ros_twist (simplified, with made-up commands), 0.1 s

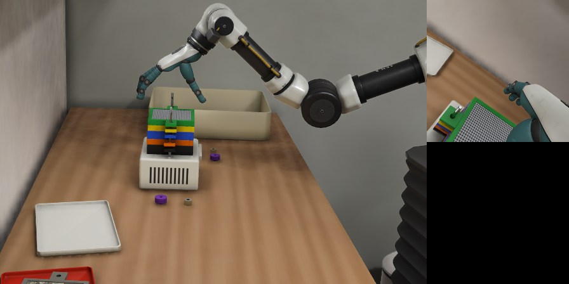R 657 -375 204, 2 4 -100, 99 -17 1, 96, tips 16 -27 116, 21 123 114, 4 120 117, -13 119 114, -27 112 96. Base. Camera 948 1263 623, -23 -93 -30, -97 22 5

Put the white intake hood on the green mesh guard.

twist: {linear: {x: -0.034, y: -0.104, z: 0.051}, angular: {x: 0.00, y: 0.00, z: 0.00}}
gripper: {position: 0.096}
thumb: {thumb_x: 0.000, thumb_y: 0.000, thumb_z: 0.000}
index: {index_x: 0.000, index_y: 0.000, index_z: 0.000}
middle: {middle_x: 0.000, middle_y: 0.000, middle_z: 0.000}
ring: {ring_x: 0.000, ring_y: 0.000, ring_z: 0.000}
little: {little_x: 0.000, little_y: 0.000, little_z: 0.000}
cmd_vel: {linear: {x: 0.000, y: 0.000}, angular: {z: 0.00}}
